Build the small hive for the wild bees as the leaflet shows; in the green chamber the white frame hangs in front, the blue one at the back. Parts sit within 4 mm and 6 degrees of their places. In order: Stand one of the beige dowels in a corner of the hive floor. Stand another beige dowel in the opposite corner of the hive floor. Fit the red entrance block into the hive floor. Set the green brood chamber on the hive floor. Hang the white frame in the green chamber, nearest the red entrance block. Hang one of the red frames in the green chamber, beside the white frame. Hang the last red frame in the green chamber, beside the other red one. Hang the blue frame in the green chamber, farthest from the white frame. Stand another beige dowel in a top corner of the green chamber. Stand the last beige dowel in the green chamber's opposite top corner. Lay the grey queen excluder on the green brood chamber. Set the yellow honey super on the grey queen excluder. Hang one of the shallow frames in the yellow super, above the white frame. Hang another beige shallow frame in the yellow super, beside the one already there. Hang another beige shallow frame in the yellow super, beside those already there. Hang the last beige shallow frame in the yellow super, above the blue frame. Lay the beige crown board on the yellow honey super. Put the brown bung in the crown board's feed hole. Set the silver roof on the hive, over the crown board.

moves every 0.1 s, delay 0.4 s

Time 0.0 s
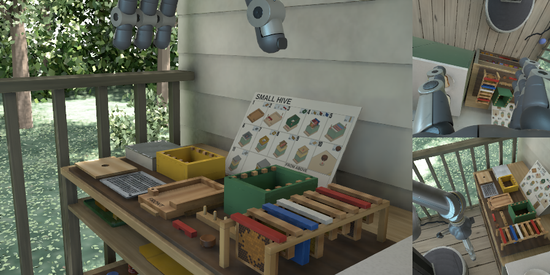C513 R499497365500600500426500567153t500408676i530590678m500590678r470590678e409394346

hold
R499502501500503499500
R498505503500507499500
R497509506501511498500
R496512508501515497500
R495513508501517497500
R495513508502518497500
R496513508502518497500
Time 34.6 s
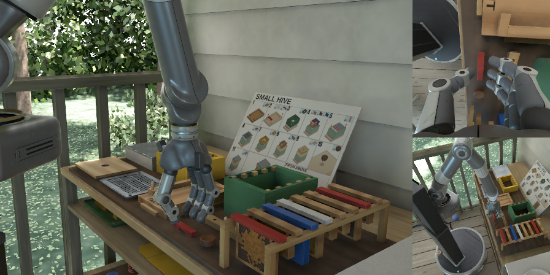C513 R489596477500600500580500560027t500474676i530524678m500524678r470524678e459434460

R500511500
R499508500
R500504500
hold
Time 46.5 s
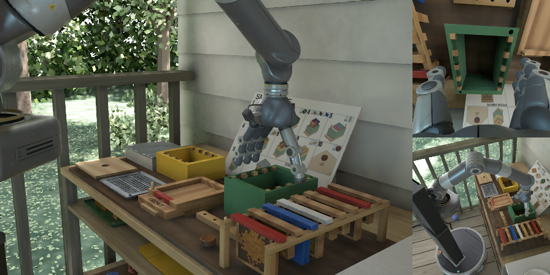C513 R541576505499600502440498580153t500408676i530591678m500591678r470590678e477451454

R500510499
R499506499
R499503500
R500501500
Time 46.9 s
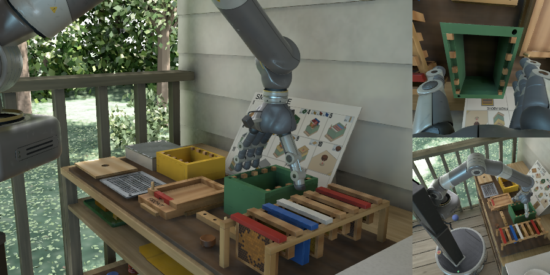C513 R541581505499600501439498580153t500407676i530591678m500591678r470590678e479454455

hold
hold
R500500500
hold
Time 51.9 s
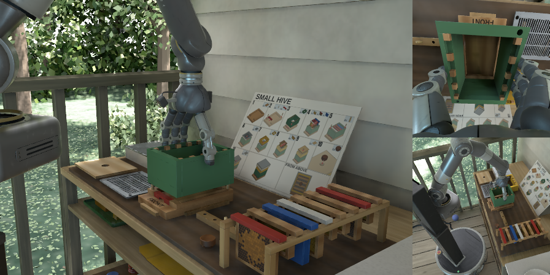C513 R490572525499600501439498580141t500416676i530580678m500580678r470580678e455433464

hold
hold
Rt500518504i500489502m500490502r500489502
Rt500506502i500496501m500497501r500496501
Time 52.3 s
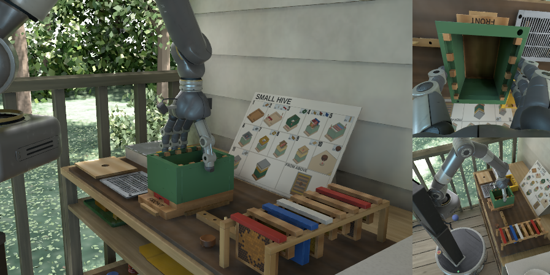C513 R490576525499600501439498579141t500416676i530580678m500580678r470580678e457435465

Rt500499500i500501500m500501500r500501500
Rt500498500i500502500m500502500r500502500
Rt500497500i500503500m500503500r500503500
Rt500497500i500504500m500504500r500504500
Rt500494500i500504501m500508500r500504501
Rt500496500i500504501m500506500r500505501
Rt500497500i500504500r500505500
R500497500i500503500
R500493500
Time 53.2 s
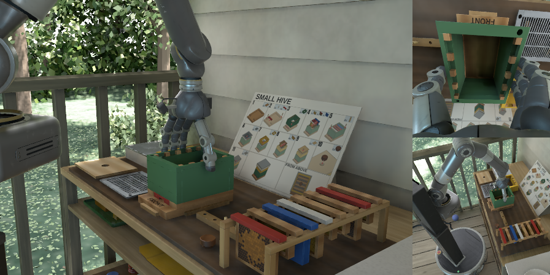C513 R490575525499600501439498579149t500412676i530584678m500584678r470584678e457434465

R500487500e497495493
R500484500
R500486499
R499491500
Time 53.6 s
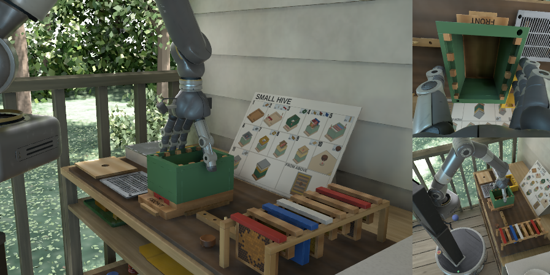C513 R490575525499600501439498579153t500407676i530590678m500590678r470590678e456434465

R499496500
R501498500
hold
R500500500
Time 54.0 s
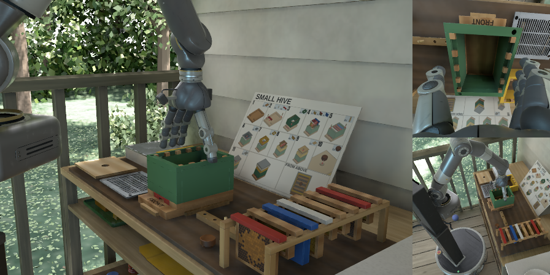C513 R490569525499600502439498579153t500407676i530591678m500590678r470591678e454432462

hold
hold
hold
Ri500505498r500506498
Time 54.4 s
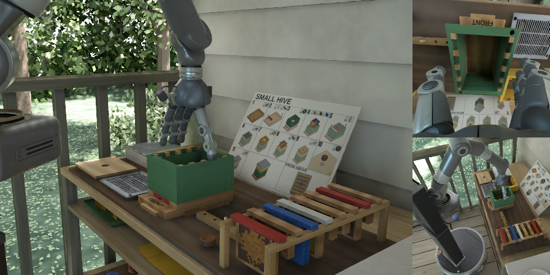C513 R490568525499600502439498579153t500407676i530591678m500590678r470591678e454431462

Ri500517492r500516492
Ri500521489r500524486
Ri500525484
Ri500518487r500516489
Ri500509492r500511491
Ri500505495r500508493
hold
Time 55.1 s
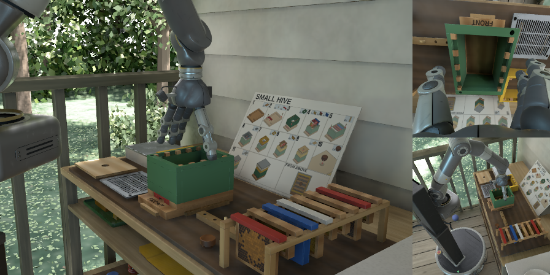C513 R490568525499600501439498579153t500407676i530606671m500590678r470605671e454431462

R500499500t500505500m500496500
R500494500t500512500m500488500
R501488498500501500500t500512500m500488500
R505483493500504500500t500510500m500489500
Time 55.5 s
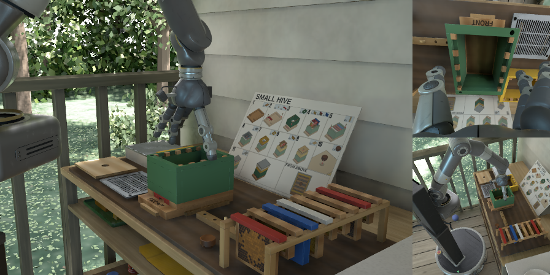C513 R490568525499600501439498579153t500407676i530622659m500590678r470622659e454431462

R510482487500508500500t500508500m500489500
R516489479500513500500t500507500m500489500
R521498473500516500500t500506500m500489500
R523503471500517500500t500507499m500489499
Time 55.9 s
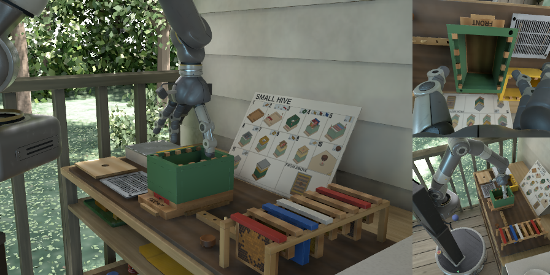C513 R490565524499600502440498580139t500417676i530624657m500579678r470624657e452430461

R523504470499518500500t500507499m500489500
R523504470499518500500t500508499m500488500
R523504470500518500500t500508500m500487500
R523505469500518500500t500509500m500488496
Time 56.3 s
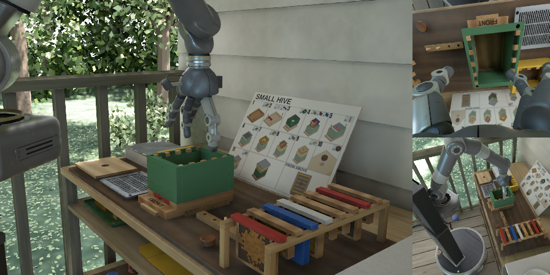C513 R497560516499600502455498589117t500426677i530624657m500566678r470624657e450427456

R523505470500517499500t500509500m500488489
R523504470500517499500t500510500m500487483
R523504470500518500500t500510500m500489487
R523505469500518500500t500510499m500489493
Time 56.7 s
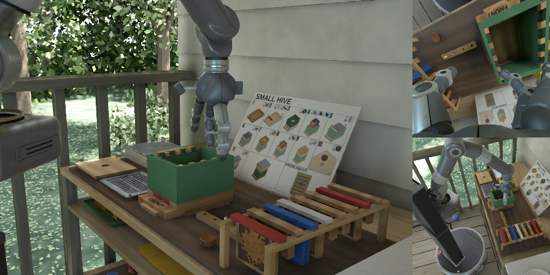C513 R508562503499600502482498598094t500434676i530624657m500552678r470624657e452428453

R523505470500518499500t500511492m500490498
R523504470500518499500t500512487m500488499
R523504470500517500500t500512484m500495500
R523505470500517500500t500512488m500495500
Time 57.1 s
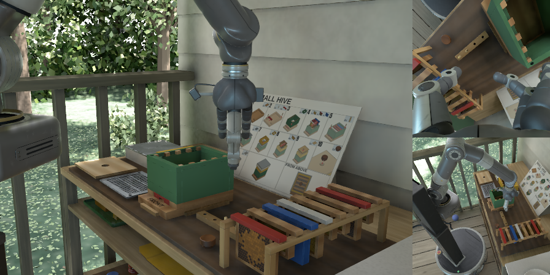C513 R518564489500600502510498600066t500445676i530624657m500534662r470624657e455430449

R523505470500518499500t500509494
R523504470500518499500t500507498e511509489
R523504470500517499500t500505500
R523505469500517500500t500505501
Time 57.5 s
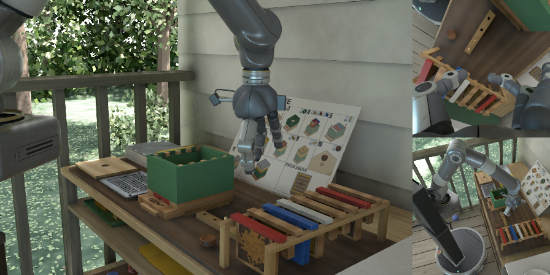C513 R529566476501600502537498593038t500461664i530624657m500522660r470624657e459432446

R522505470501518500500t500506501
R520507474501516499500t500505500
R516510478500512499500t500501500m500499500
R510512487500507499500t500501499i500498502m500496498r500499501
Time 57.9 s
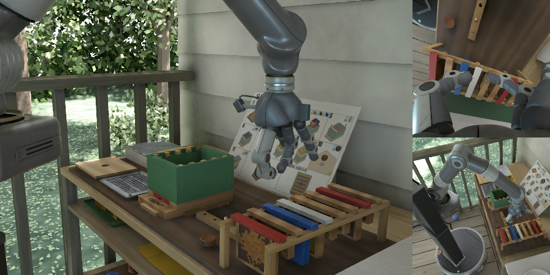C513 R540569463502600502561497579026t500470657i530624657m500520660r470624657e465436442

R504512495500504499500t500503500i500501500m500501500r500501500
R501508499t500502499i500500501m500498499r500499501
R500505500t500502500i500501499m500502501r500500501
hold
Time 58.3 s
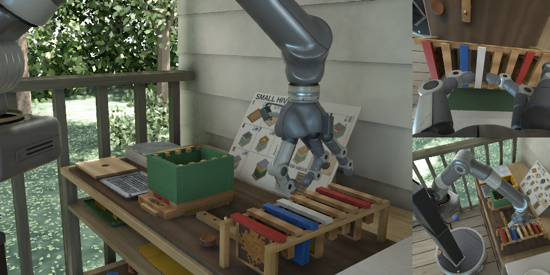C513 R549572451502600502578497563021t500476658i530624657m500520660r470624657e470442439

Ri500502498r500501499
hold
hold
hold
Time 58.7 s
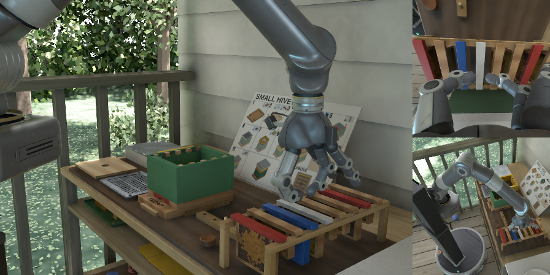C513 R550576450503600502580496560018t500477657i530624658m500518659r470624658e472444439

R500505500
R500510500500500501500
R500511500
R500510500
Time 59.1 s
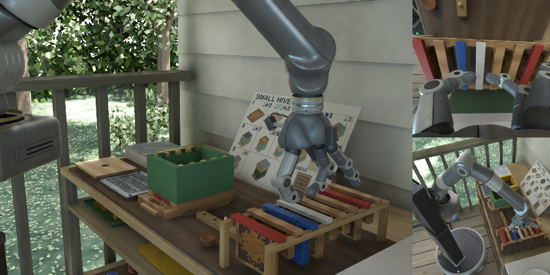C513 R550576450503600502580496560019t500478658i530623658m500519660r470625657e472444439

R500507500
R500504500
hold
hold
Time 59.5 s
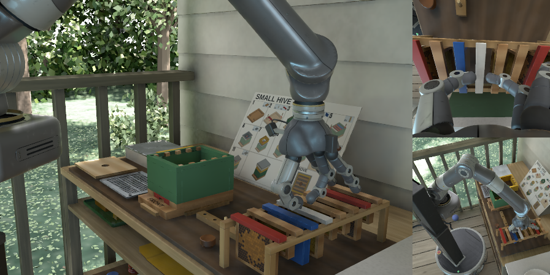C513 R550580450502600502580497560019t500478658i530623658m500519660r470625657e474446439

hold
Rt500505500i500501499m500495500
hold
Rt500505500m500495500
Rt500499500i500502498m500499500
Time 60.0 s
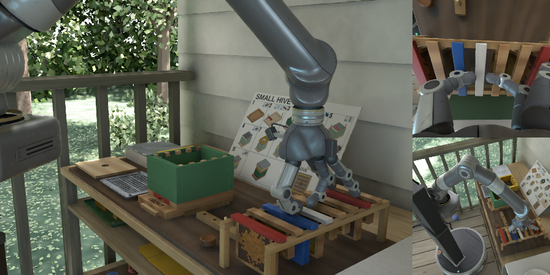C513 R550581450502600502580497560019t500478658i530623658m500519660r470625657e475447439

Rt500501498i500501499m500495497r500498502
R500501500t500504497i500497502m500491495r500494505
Rt500506496i500494505m500488493r500493506
Ri500492506m500489494r500492506
R500497500t500507497i500493505m500488494r500492506
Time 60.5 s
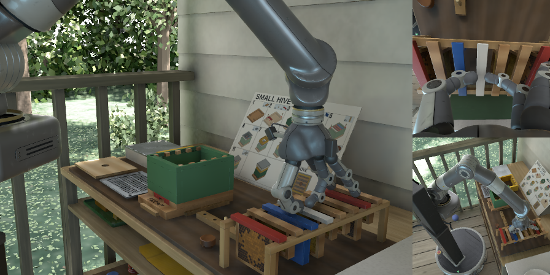C513 R550581450502600502580497560013t500481658i530622659m500517661r470625657e475447439

R499492500i500493505r500492506
R499482500i500496503r500492505
R500470500t500508496r500492505
R499459501i500501499r500492505
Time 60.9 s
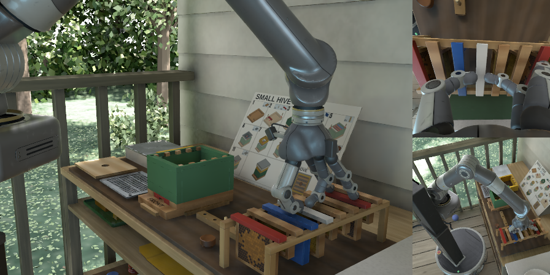C513 R550581450503600503580496560013t500480658i530616664m500516660r470618663e475447439

R496452504r500492505
R491452510r500492504
R483458517499500501500i500497502r500493503
R475468525
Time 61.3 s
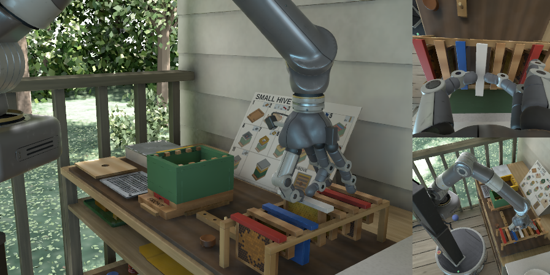C513 R550574450503600503580496560012t500480658i530608671m500515660r470608669e471443439

R468479532i500496502r500497502
R465489535i500499500r500498501
R464496536i500499500
R463498537500500502500i500497501
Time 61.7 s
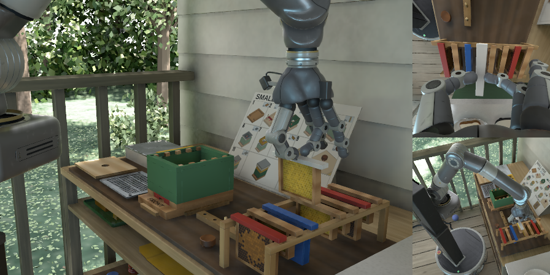C513 R546553454503600502580496560012t500480658i530607671m500516660r470598675e460433441

R462499537i500495502
R463499537i500495502
R463499536499499501500t500508495i500495502
R463498536
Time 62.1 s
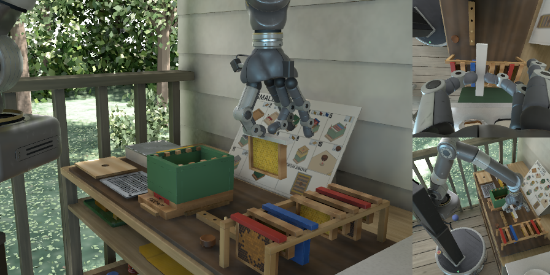C513 R531547468503600502580497560012t500480658i530604672m500516660r470595676e448425446

R463499537500500502500e486495505
R463499537e488496505
R464499536e487496506
R464498537
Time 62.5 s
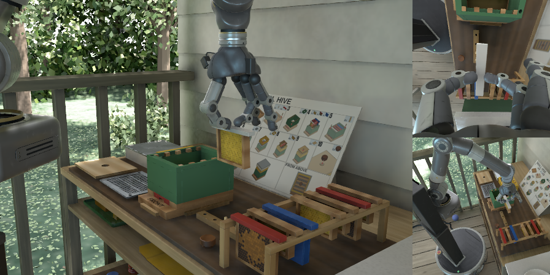C513 R513547484501600501580498560012t500480658i530597675m500516660r470595676e439421451

R463498536500500501500
R468501532
R474505525
R483508517500500501500
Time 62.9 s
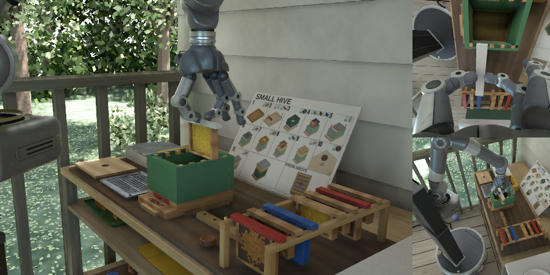C513 R497546500500600500580500560012t500480658i530596676m500516660r470595676e432419453

R491511508
R497510503
R500506501
R500503500
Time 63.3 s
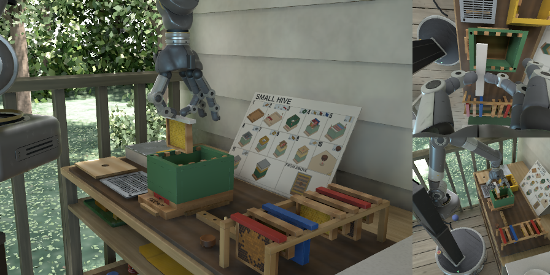C513 R482547514500600500580500560012t500480658i530596676m500516660r470595676e428418457

hold
hold
hold
hold
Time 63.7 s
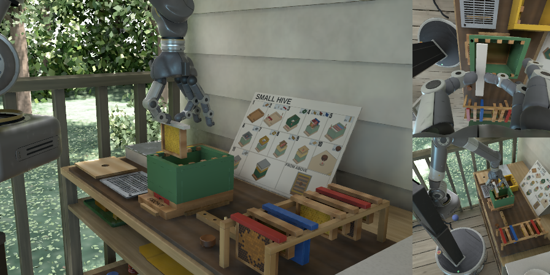C513 R480551517499600500580501560012t500480658i530596676m500516660r470595676e430419459

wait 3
R499506500
R499514500499500501500
R499526500
R500535500500500500500
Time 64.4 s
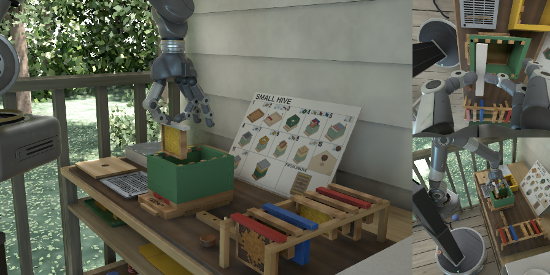C513 R480551517499600500580501560012t500480658i530596676m500516660r470595676e430419459

R500537500
R500531501
R500522500
R500515499
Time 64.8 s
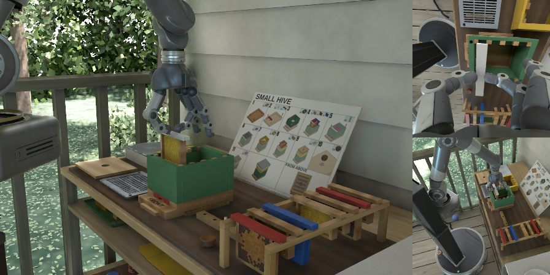C513 R479560516498600499580502560012t500480658i530596676m500516660r470595676e434421462

R499509499i500499501m500489495
R499505500
hold
hold
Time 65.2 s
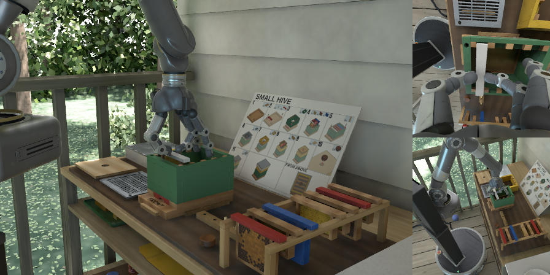C513 R480572517498600499580502560012t500480658i530596676m500516660r470595676e442426468

hold
Rt500504498m500494497
R500499500t500499500m500499500
Rt500498500m500501500
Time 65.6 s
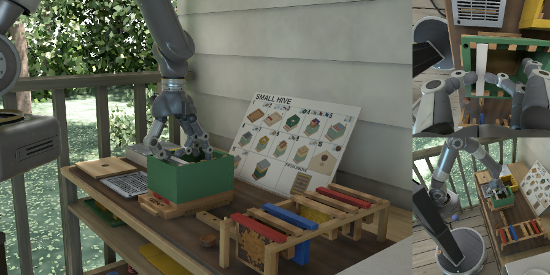C513 R479574516498600499580502560012t500481658i530595677m500516661r470595676e443427469

Rt500497500m500503500
Rt500497500i500502499m500505500r500502499
Rt500499500i500516491m500503499r500515492
Ri500519489r500517491
Ri500519488r500516490
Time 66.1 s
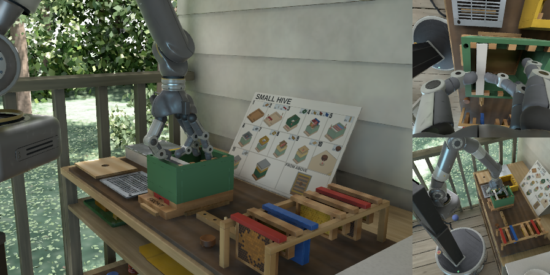C513 R479574516498600499580502560014t500480658i530595677m500516661r470595676e443427469

Ri500515489r500515489
R500498500i500511492r500513490
R500494500i500507494
R501487499r500505496
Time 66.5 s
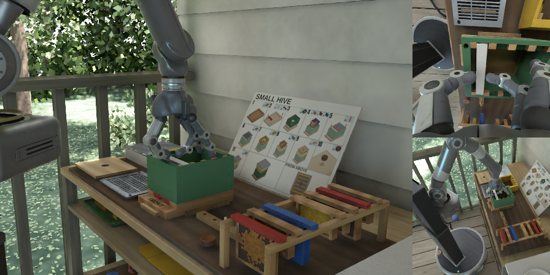C513 R479574516498600499580502560019t500478658i530610668m500520660r470609669e443427469

R503479494
R507477487i500501499
R512485476
R516494467500500500500
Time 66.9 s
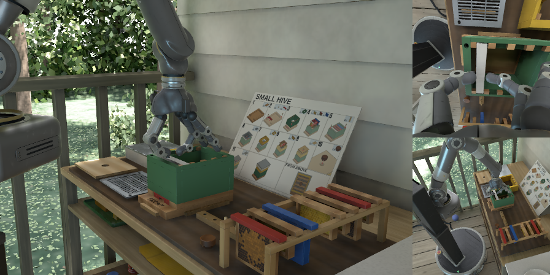C513 R479572516498600499580502560019t500478658i530623658m500520660r470623658e442427468

R521500460
R523502456500500499500
R522504454e507499480
R523504454e508501480
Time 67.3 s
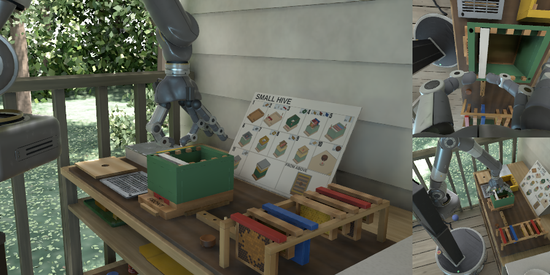C513 R483565509499600500580501560019t500478658i530624657m500520660r470625657e438423462

R523504454500500500500e508501483
R523503455501500499500
R523503455
R523504454
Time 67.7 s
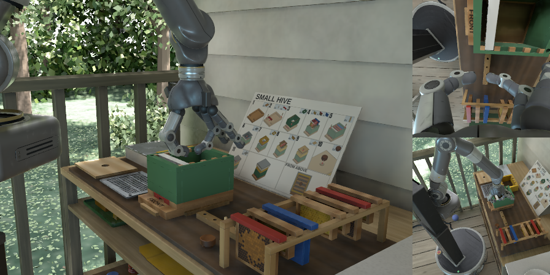C513 R494566489500600500580500560019t500478658i530624657m500520660r470625657e440422454

R523504454
R522504455500500499500
R523503455
R523503454500500499500
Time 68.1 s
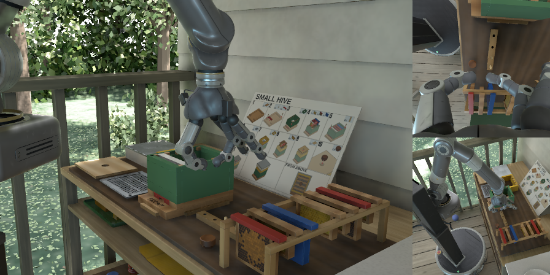C513 R504567469500600501580499560019t500478658i530624657m500520660r470625657e444423446

R523503455
R520505459500501499500
R516508468
R511511478
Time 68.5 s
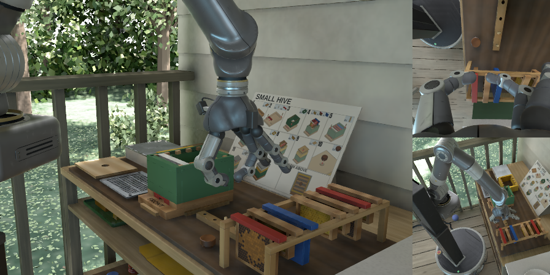C513 R515569449501600502580498561019t500478658i530624657m500520660r470625657e449425439

R505512489
R502510496
R500507499
hold
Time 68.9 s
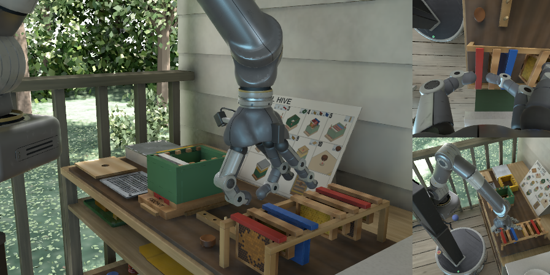C513 R524572433502600502580497560019t500478658i530624657m500520660r470625657e455429431

R500501500
hold
hold
hold
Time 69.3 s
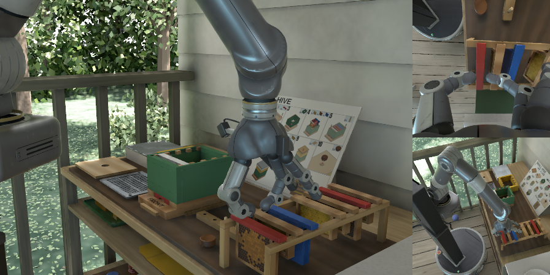C513 R525576431502600502580497560019t500478658i530624657m500520660r470625657e458432430

hold
R500505499500500499500
R500510499
R500511499
R501510500
R501507500
R500504500
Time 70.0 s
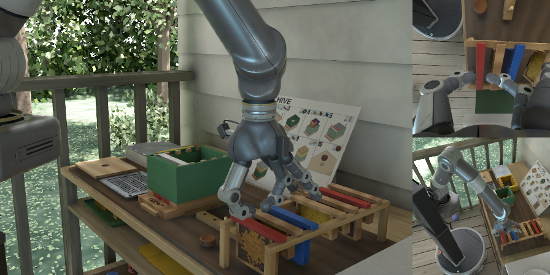C513 R525577431503600502580497560019t500478658i530624657m500520660r470625657e459432429

R499502500
hold
hold
hold
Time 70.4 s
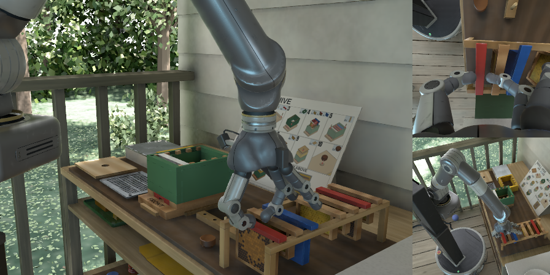C513 R525581431503600502580497560019t500478658i530624657m500520660r470625657e462435429

Rt500505500m500495500
hold
Rm500495500
Rt500499500m500499500
Rt500502498i500498502m500495497r500498502
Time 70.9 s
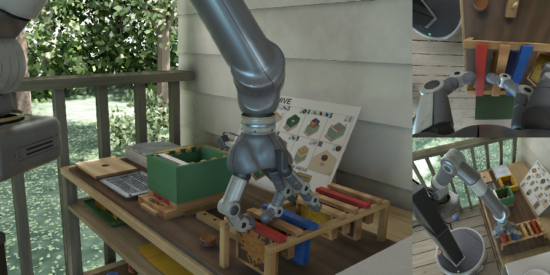C513 R525582431503600502580496560018t500478658i530624657m500520660r470625657e462435429

Rt500504497i500494505m500491495r500493506
Rt500507496i500493506m500488493
Ri500492506r500492506
R500497500i500492506r500492506
R500491500i500492506r500492506
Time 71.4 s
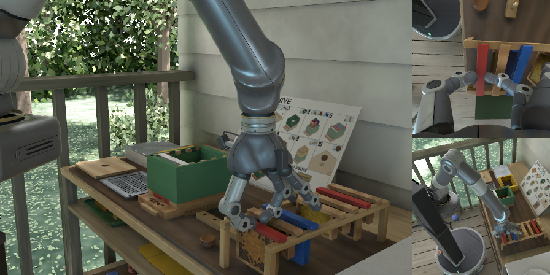C513 R525582431503600502580496560013t500481658i530624657m500516661r470624657e462435429

R500481500i500492505m500488494r500492505
R500469500i500492505r500492505
R499459502i500492505r500492505
R498452506i500492505r500492505
